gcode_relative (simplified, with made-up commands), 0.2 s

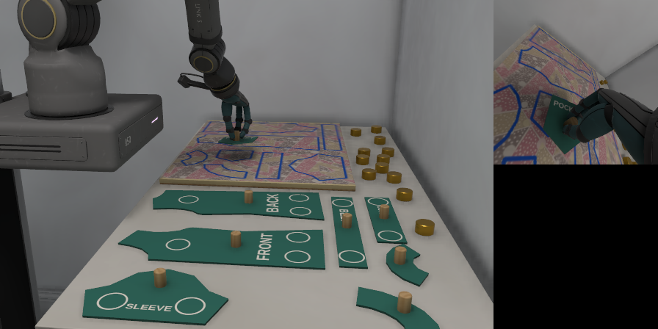R 316 275 75, 0 -1 -100, 50 86 -1, 9, tips 13 26 105, 18 48 106, 3 48 105. Base. Camera 472 -842 365, -11 94 -31, 99 12 0

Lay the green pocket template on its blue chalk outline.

G91 G1 X-4.8 Y12.2 Z-16.7 A0.0 B0.1 C1.9 S0.0
